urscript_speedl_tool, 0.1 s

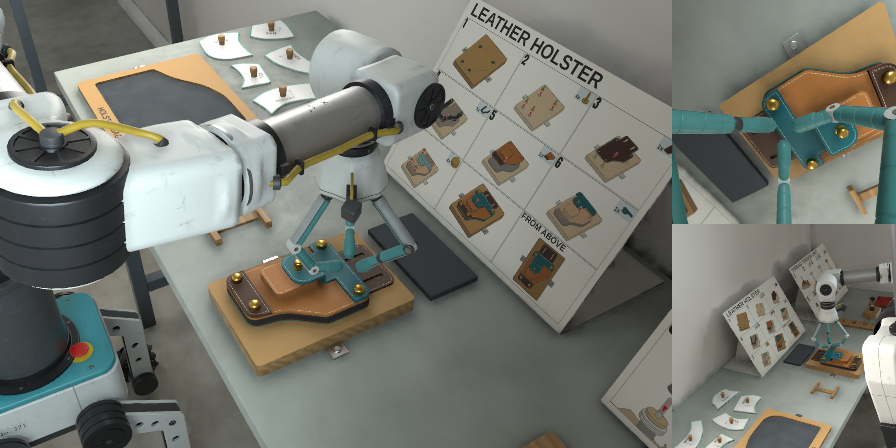R 18 661 678, -1 100 -3, -85 1 52, 20, tips 0 -17 168, 14 8 167, -14 8 168. Base. Camera 704, 0 64 76, 100 0 0

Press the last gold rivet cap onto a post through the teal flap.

speedl(in_tool([-0.029, 0.048, -0.005, 0.02, 0.06, -0.69]), a=5)
rq_move(225)
set_thumb([0.000, 0.000, 0.000])
set_index([0.000, 0.000, 0.000])
set_middle([0.000, 0.000, 0.000])
set_base([0.000, 0.000, 0.00])
